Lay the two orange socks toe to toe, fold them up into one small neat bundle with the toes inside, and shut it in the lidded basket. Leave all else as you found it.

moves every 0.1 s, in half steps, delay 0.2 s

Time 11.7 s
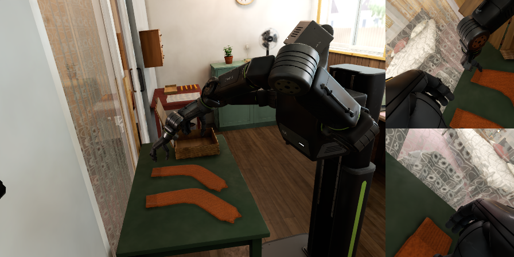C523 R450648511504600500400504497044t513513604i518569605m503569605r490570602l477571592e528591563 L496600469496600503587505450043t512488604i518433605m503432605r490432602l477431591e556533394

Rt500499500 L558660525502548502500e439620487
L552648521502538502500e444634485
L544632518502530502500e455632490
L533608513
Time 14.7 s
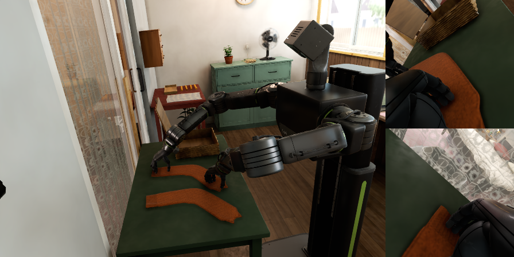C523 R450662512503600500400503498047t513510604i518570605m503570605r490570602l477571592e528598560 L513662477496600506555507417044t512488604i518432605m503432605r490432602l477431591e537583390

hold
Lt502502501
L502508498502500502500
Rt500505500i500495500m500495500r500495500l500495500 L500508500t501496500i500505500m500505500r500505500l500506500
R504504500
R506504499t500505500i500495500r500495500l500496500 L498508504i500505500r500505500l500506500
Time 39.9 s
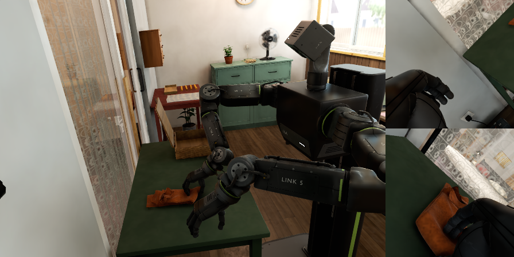C523 R487662461481598501402481500031t512514604i518558605m504559606r490558602l476562592e514579523 L499625377499600501600501498050t512492604i518429606m503430605r489429602l477427592e589578341

R492502503500500500500t500505500i500495500m500494500r500495500l500495500
R494502503500500498500t500505500i500495500m500494500r500495500l500494500
R492500503t500506500i500494500m500494500r500495500l501494500
R492500503500500496500t500506500i500494500m500493499r500494500l501494500
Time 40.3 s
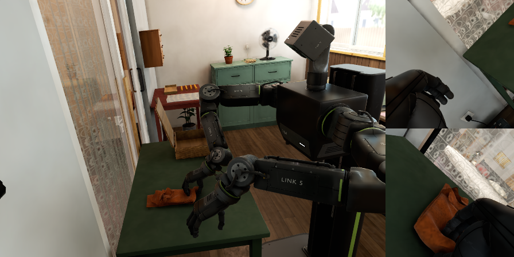C523 R485662461481598501402481500022t513518605i518552606m504553606r490552602l476556592e514579523 L499625377500600501600500498050t512492604i518429606m503430605r489429602l477427592e589578341

R492500503t500507500i500493500m500493499r500494500l500494500
R494502503500500496500t500506499i500493499m500493499r500494500l500494500
R494502503500500496500t500507500i500492499r500494500l500494500
R494502503500500496500t500508499i500493498m500494499r500494500l500494499
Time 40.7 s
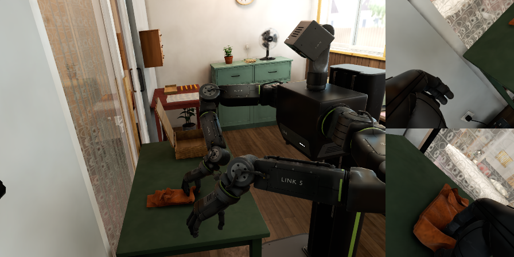C523 R484661461483599501401483500011t513523605i518546606m504547606r489545603l477549592e514578524 L499625377500600501600500498050t512492604i518429606m503430605r489429602l477427592e589578341

R494502503500500496500t500503499i500494498m500494499l500494499
Rm500494499r500497499l500495500
R498502502t501514497m500498499
R500502502500500498500t503529491i498490496m500495497
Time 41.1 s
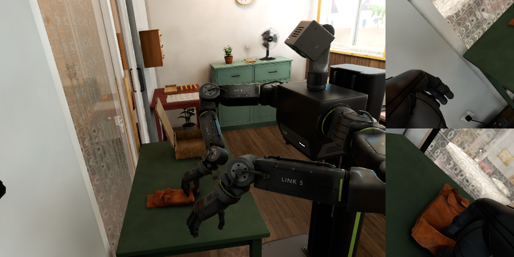C523 R483661461485599501401485500008t512522605i518542605m503542606r489539603l476541592e514578524 L499625377499600501600501498050t512492604i518429606m503430605r489429602l477427592e589578341

Rt505540481i497483491m501492494
Rt506541478i498479489m501490494
Rm501489494
hold
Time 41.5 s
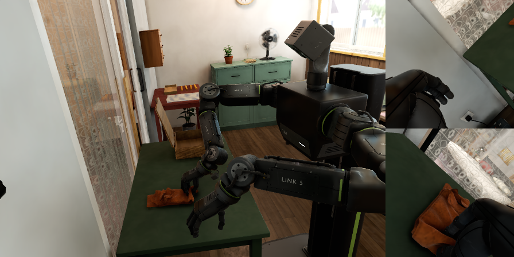C523 R483661461485599501401485500004t512526605i518543606m505544605r489539603l476540592e514578524 L499625377499600501600501498050t512492604i518429606m503430605r489429602l477427592e589578341

R500496502500500498500t506540478i498478489m501488494
R496484502499500492500i498477488
R488468501499500490500t507541477m503488494e503474510
R478450500501498488500e505460510
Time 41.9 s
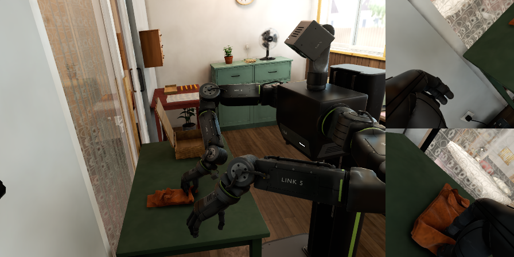C523 R483661461487599501401487500003t511527605i517542606m501543605r489539603l477540592e514578524 L499625377500600501600500498050t512492604i518429606m503430605r489429602l477427592e589578341

R474442500501496490500m502487494e507456509
R474448500
R482462500
Rm500487493
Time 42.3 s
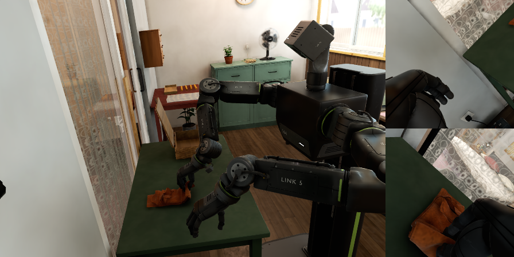C523 R479653461493600501400493499004t512527605i518542606m505543606r489539603l477540592e515571526 L499625377500600501600500498050t512492604i518429606m503430605r489429602l477427592e590578341

R496490500
hold
Rt506542477
hold
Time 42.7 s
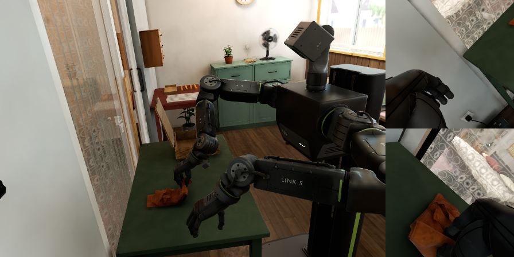C523 R477650461493600501400493499003t512527605i518542606m502542606r489539602l477540592e515570527 L499625377500600501600500498050t512492604i518429606m503430605r489429602l477427592e590578341

Rm503487493
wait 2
R498494502
R490488501500498500500i497477487
R474480500500496500500
R456472498500494500500
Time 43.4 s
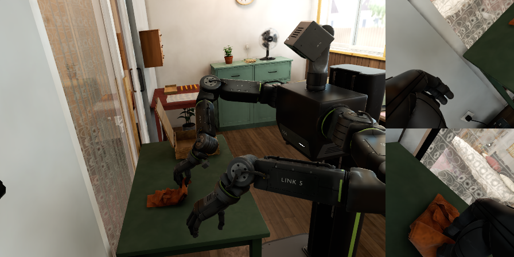C523 R477650461493600501400493498003t512527605i518542606m503543606r489539602l477540592e515570527 L499625377500600501600500498050t512492604i518429606m503430605r489429602l477427592e590578341

R438468498500492500500
R421466495498490500500e499494490
R411478494498490500500
R407492494498490502500
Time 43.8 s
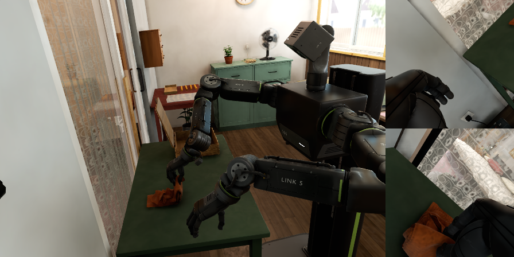C523 R469646460493600501400493495003t512527605i518542606m503543606r489539602l477540592e515569527 L499625377500600501600500498050t512492604i518429606m503430605r489429602l477427592e590578341

R411514494500490502500
R419532495500490502500
R438546498
R454552500500494502500
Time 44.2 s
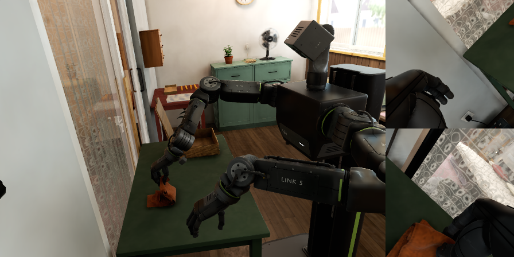C523 R452646459493600500401494488003t512527605i518543606m503543606r489539602l477540592e514573522 L499625377500600500600501498050t512492604i518429606m503430605r489429602l477427592e590578341

R472546501e497536470
R484534501e498528478
R494520501e499516484
hold
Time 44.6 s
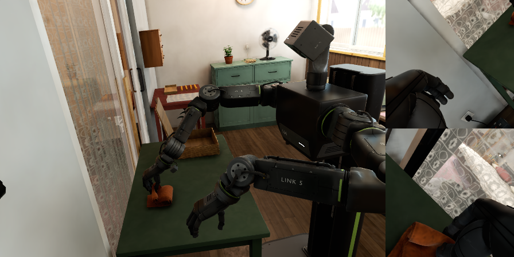C523 R446654458493600500401493486003t512527605i518543606m503543606r489539602l477540592e514579517 L499625377500600501600500498050t512492604i518429606m503430605r489429602l477427592e590578341

hold
hold
hold
hold
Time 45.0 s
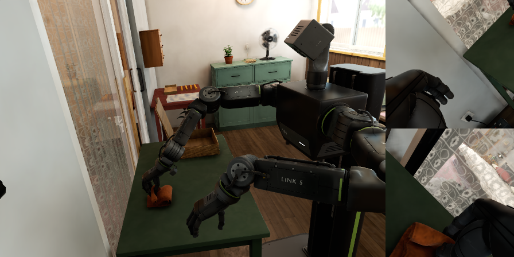C523 R446655458493600500401493486003t512527605i518543606m503543606r489539602l477540592e514580517 L499625377499600501600501498050t512492604i518429606m503430605r489429602l477427592e590577341

hold
R500498502t504534484i498485492m501493495r500505501l498505501
R498498502t501510496i500505500m500511500r499518502l497517502
R494498503t500485500i500521501m501522500r499528501l499528501
R492498501t500477500i500522500m501524499r500525499l501524499
R490498501t500476499i499520498m501517498r502513498
R490500501t500489499m500508499r501506498l502507498
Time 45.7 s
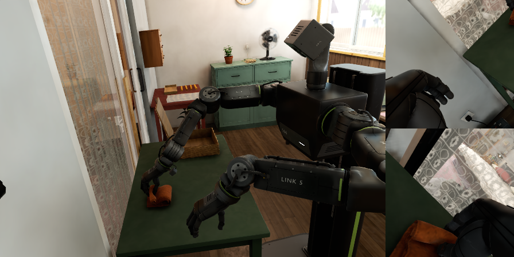C523 R445655458493600500401493486022t512523605i518556607m503559606r488561604l474562594e514581516 L499625377500600501600500498050t512492604i518429606m503430605r489429602l477427592e590577341

R488500501t500498500l502504499
R486498501498500504500i500501500
R482496502497500510500t500501500
R474492502496500520500
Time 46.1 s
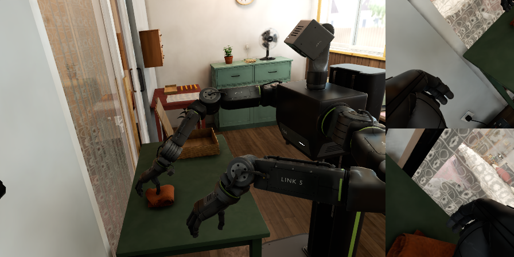C523 R443655458493600500401493486051t512507605i517571605m503571605r489571602l477572592e514582515 L499625377500600501600500498050t512492604i518429606m503430605r489429602l477427592e590577341

R466490501497500528500e502524500
R462484499495500535500e502528504
R464478499495500537500e502522504
R478466500495500529500
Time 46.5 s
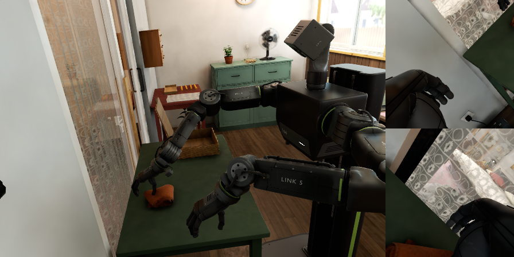C523 R437654458482598498403482486050t512508604i517571605m503571605r489571602l477573592e514584515 L499625377500600501600500498050t512492604i518429606m503430605r489429602l477427592e590578341

R496456502
R524454504500500498500
R551460505502500480500
R575476507505500461500
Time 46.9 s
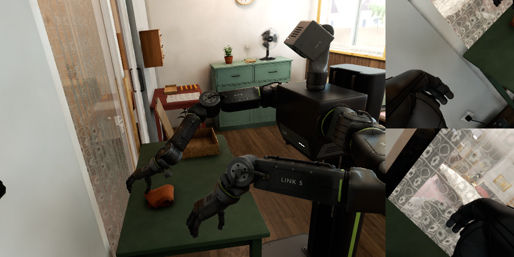C523 R433648457468594496406467487050t512508604i517571605m503571605r489571602l477573592e513583518 L499625377500600501600500498050t512492604i518429606m503430605r489429602l477427592e590578341

R587492506508500451500e504458518
R579500507508500453500e503468508
R563502504505498463500
R538502503504498476500
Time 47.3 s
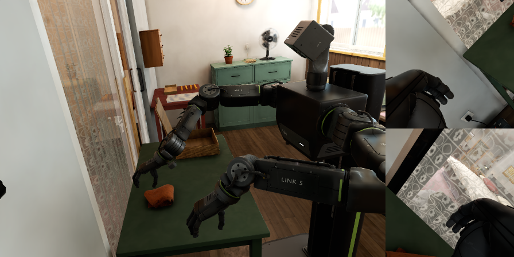C523 R445645458486599499402486486050t512508604i517571605m503571605r489571602l477573592e514576522 L499625377500600501600500498050t512492604i518429606m503430605r489429602l477427592e590578341

R520500502501500488500
hold
hold
hold
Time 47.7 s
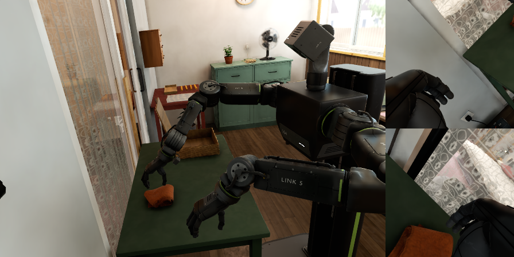C523 R452645458499600501401500486050t512508604i517571605m503571605r489571602l477573592e514574522 L499625377500600501600500498050t512492604i518429606m503430605r489429602l477427592e590578341

hold
Rt500495501i500506500m500502500
Rt500482499i500520496m500513498r500507500l500503499
Rt499471493i500528492m500524495r500521496l499509497
Rt499471487i500531486m500531489r500530491l498523488
Rt500478486i500520488m500527487r501529487l497528480
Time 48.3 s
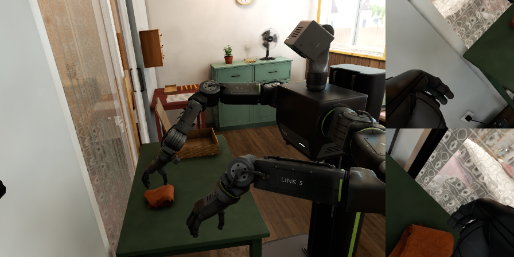C523 R452645458500600501401500486073t512496605i517584603m503579604r489576602l477575591e514574522 L499625377500600501600500498050t512492604i518429606m503430605r489429602l477427592e590578341

Rt499489490r501519490l499520483
Rt501496494i500503497r500510494
Rt501499498l499505494
R502500502l499503496
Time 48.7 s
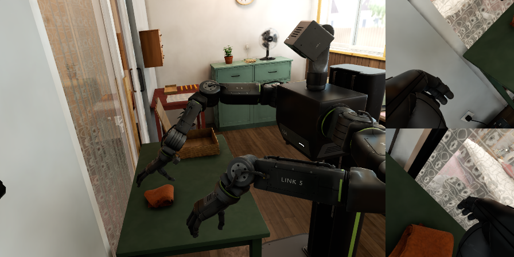C523 R452645458500600501401500486081t511470590i517609590m503610591r490609589l475602574e514575522 L499625377500600501600500498050t512492604i518429606m503430605r489429602l477427592e590578341

R504508504
R505518506
R507536507
R509550509
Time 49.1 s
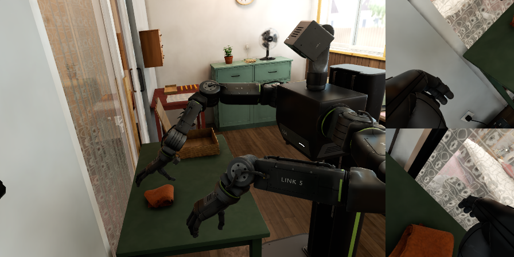C523 R452646458500600501401500486081t512469589i518610590m503611591r489611588l474605570e514575522 L499625377500600501600500498050t512492604i518429606m503430605r489429602l477427592e590578341

R509560507
R507564507
R504564504e499536484
R502560504
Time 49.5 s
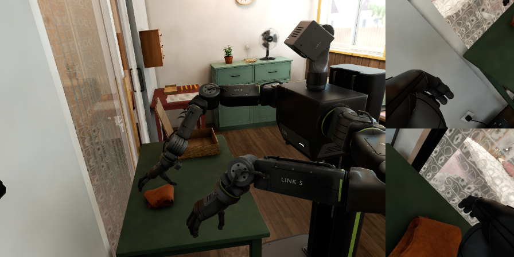C523 R453654460500600501401500486081t512469589i518610590m503611591r489611588l474605570e514580522 L499625377500600501600500498050t512492604i518429606m503430605r489429602l477427592e590578341

R502548502
R502534502
R502520502
hold
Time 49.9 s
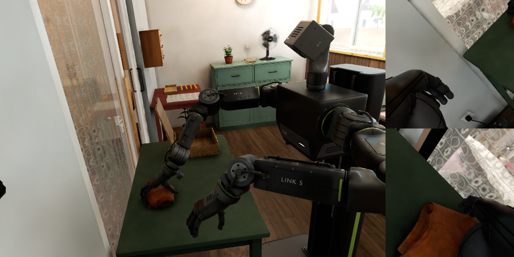C523 R453663460500600501401500486081t512469589i518610590m503611591r489611588l474605570e514584520 L499625377500600501600500498050t512492604i518429606m503430605r489429602l477427592e590578341

hold
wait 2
R502496502t500504504i500496504m500495504r500495504l501497504
R502492502t500509508i500490508m500490508r500489508l502493509
R502486504t500511509i500488509m500488509r500487509l502492509
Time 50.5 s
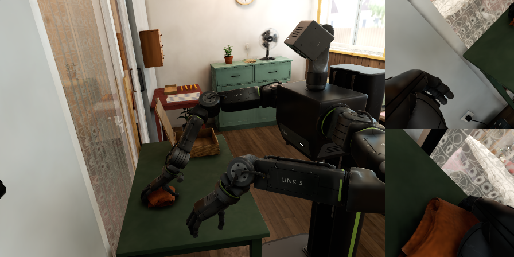C523 R453666460500600501401500486081t512469589i518610590m503611591r489611588l474605570e514586520 L499625377500600501600500498050t512492604i518429606m503430605r489429602l477427592e590578341

R502482504i500487508m500488508r500488508l501490509
R502484502t500505503i500488507m500488507r500488507l501489509
Rt500504502i500489506m500488505r500488504l500490507
Rt500505503i500489504m500488503r500488502l500491506
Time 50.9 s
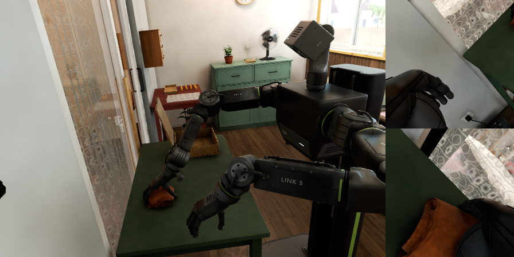C523 R453664460500600500401500486081t512480598i517595600m503596601r489596599l476594581e514585520 L499625377500600501600500498050t512492604i518429606m503430605r489429602l477427592e590578341

R502498502t500507504i500489502m500489501r500490501l500491505
Rt500508503i500490500m500488500r500488500
Rt500510503i500489500m500488500r500487500l501493503
Rt500512502i500489500m500488500r500488500l501490502
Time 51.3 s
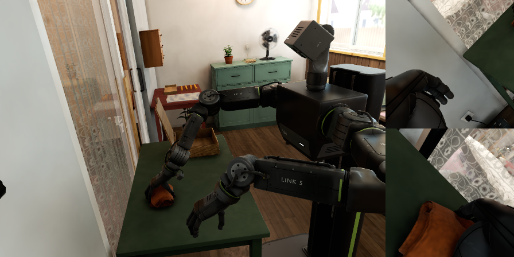C523 R453663460500600500401500486081t512486602i517581606m503582605r489581602l476582589e514585520 L499625377500600501600500498050t512492604i518429606m503430605r489429602l477427592e590578341

Rt500511501i500489500m500489500r500495500l500489502
Rt500513501i500495500m500495500r500495500l500494500
Rt500513500i500496500m500496500l500497500
Rt500512500
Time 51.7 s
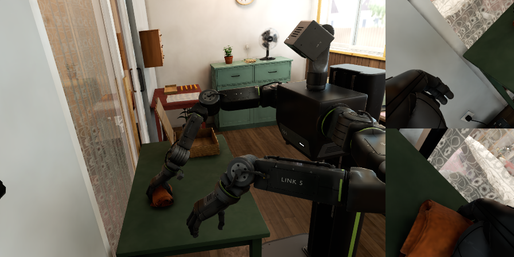C523 R453663460500600501401500486056t512499604i517568605m503568605r489569602l477570592e514585520 L499625377500600501600500498050t512492604i518429606m503430605r489429602l477427592e590578341

Rt501505500i500495500m500497500r500494500l500494500
Rt501512499i500490499m500494499r500493500l500492500
Rt501517498i500487498m500492499r500493500l500493500
Rt501518498i500489498m500492499r500494500l500494500
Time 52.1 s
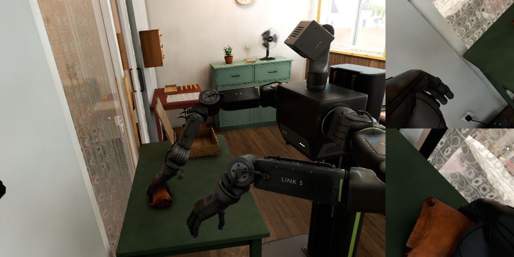C523 R453663460500600501401500486044t512509605i517565605m503565605r489563602l477565592e514584520 L499625377500600501600501498050t512492604i518429606m503430605r489429602l477427592e590578341

R500498502t501510499i500493499m500494500r500493500l500493500
R502488502t500503500m500495500r500492500l500492500
R502476502t500499500i500497500m500496500r500493500l500494500
R502454502m500497500r500495500l500495500
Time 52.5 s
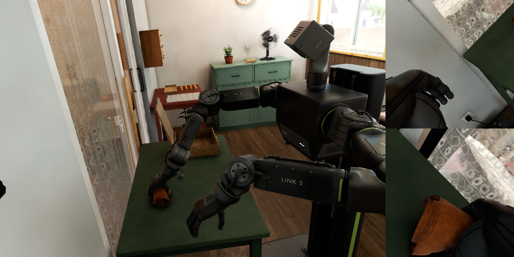C523 R453663460500600501401500486020t513522603i517554604m503556604r489555602l477556592e514584520 L499625377500600501600500498050t512492604i518429606m503430605r489429602l477427592e590578341

R502434502t500499500i500498500r500496500e501462508
R502420502e503450510
R502416502l500499500
R502426502t499500500i500499500l500499500
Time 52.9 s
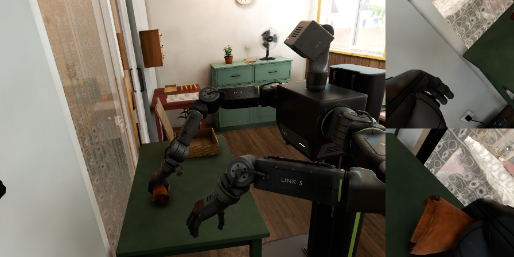C523 R453656460500600500401500486022t513519604i517553604m503553605r489549603l477550592e514579522 L499625377500600501600500498050t512492604i518429606m503430605r489429602l477427592e590578341

R502442502
R502464502
Rt500501500
hold
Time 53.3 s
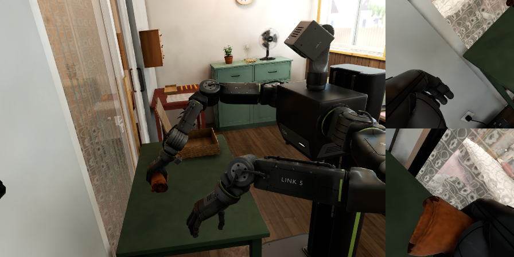C523 R453644460500600500401500486023t513517604i517553605m503553605r489548603l476549592e514573524 L499625377500600501600500498050t512492604i518429606m503430605r489429602l477427592e590578341

Rt500501500
Ri500499501m500499501
hold
R507496507r500498500l500499500
R512490519t500502500i500498500m500498500l500498500
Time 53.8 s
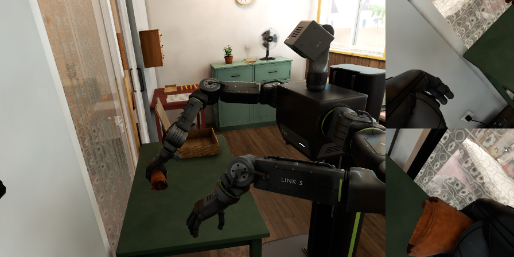C523 R453643460500600501401500486024t513516604i517553605m503553605r489548603l476549592e514573524 L499625377500600501600500498050t512492604i518429606m503430605r489429602l477427592e590578341

R524480542t500503500i500497499r500497499
R538468567
R555460593l501499500e529460600
R569458618e543460623
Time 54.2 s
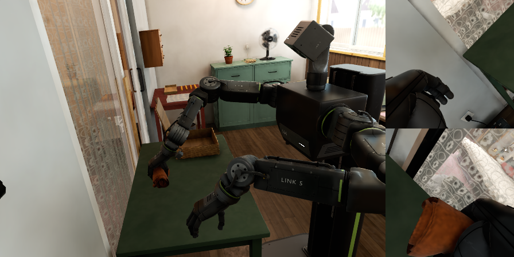C523 R456640465499600501401500486022t513517604i517552605m503551606r489546602l476547592e516570531 L499625377500600501600500498050t512492604i518429606m503430605r489429602l477427592e590578341

R578464634e559468639
R585474643m500499500e571484646
R587486645e584512649
R588494649e600534650
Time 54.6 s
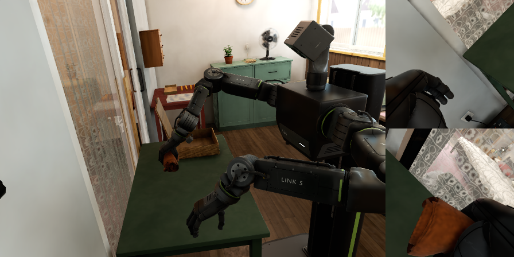C523 R467634485499600500401499486022t513517605i517551605m503551606r489546602l477547592e524565553 L499625377500600501600500498050t512492604i518429606m503430605r489429602l477427592e590578341

R586498649t500503500i500498500l500499500e615550644
R584498651e633564635
R576498654r501498500
R564498657502502498500t500504500m500499500
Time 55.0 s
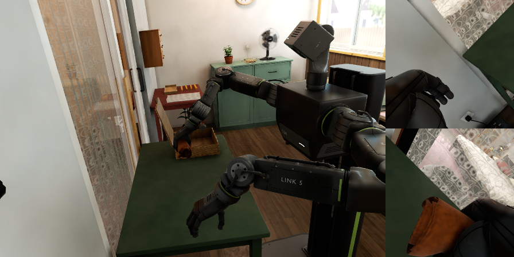C523 R481634509499600500401499486022t513517605i517551605m503550606r489546602l477546592e542571577 L499625377500600501600500498050t512492604i518429606m503430605r489429602l477427592e590578341

R549498662i500497500m500498500r500498500l500499500
R533498666502504498500r500498500
R521502667502506500500t500505499m500498499r500497500l500498500
R517506665502506500500i500496499m500498499
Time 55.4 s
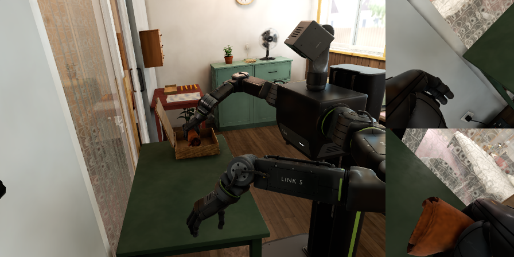C523 R490633535500600500401500487020t513517605i518551606m503549606r489545603l477546592e567583592 L499625377500600501600500498050t512492604i518429606m503430605r489429602l477427592e589578341

R514516651502506500500e591546512
R512530631r500498499
R509548604
R506566572
